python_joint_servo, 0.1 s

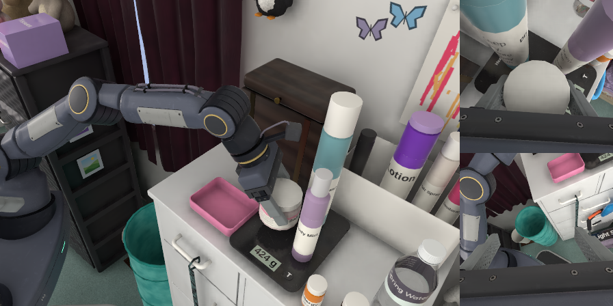R joints 41 -39 30 98 39 91 144, 278 -123 265, 43 55 -72, 54 -79 -28, 110. L joints -23 62 20 26 -41 71 11, 717 -41 96, 52 -18 -83, -32 -95 0, 78. Torso joints 595. Camera 583 -484 609, 4 75 -66, 100 -3 2
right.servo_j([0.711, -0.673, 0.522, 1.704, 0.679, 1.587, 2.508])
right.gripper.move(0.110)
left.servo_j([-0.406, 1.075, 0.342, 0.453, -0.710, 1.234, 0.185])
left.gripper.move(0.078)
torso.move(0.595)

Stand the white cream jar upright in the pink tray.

right.servo_j([0.711, -0.674, 0.521, 1.704, 0.679, 1.587, 2.508])
left.servo_j([-0.405, 1.045, 0.330, 0.510, -0.720, 1.208, 0.224])
left.gripper.move(0.069)
